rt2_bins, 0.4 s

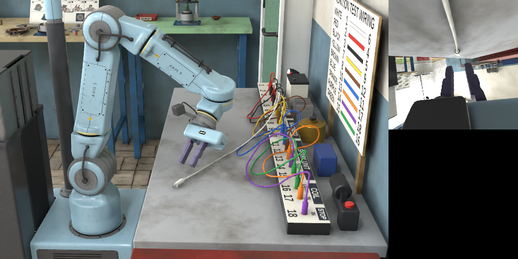R 332 -158 49, -41 -62 -66, 83 -55 0, 21. Base. Camera 412 -1302 597, -5 92 -38, 100 4 -1

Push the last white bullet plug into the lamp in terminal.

0 117 108 109 128 128 131 182 128 128 128
